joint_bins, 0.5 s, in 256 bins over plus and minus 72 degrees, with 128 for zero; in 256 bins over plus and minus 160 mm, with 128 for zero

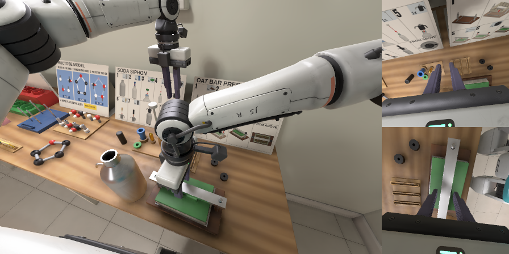R joints 112 -3 -106 103 -71 69 18, 307 78 102, 0 0 -100, -99 14 0, 45. L joints 115 20 -109 57 115 -95 25, 580 179 250, 0 0 -100, -15 -99 0, 24. Torso joints 329. Base. Head 12 43. Camera 151 18 503, 71 15 -68, 21 -98 0

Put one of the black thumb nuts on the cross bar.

126 142 135 122 129 141 73 97 128 128 128 128 128 128 128 47 128 128 128 128 128 128
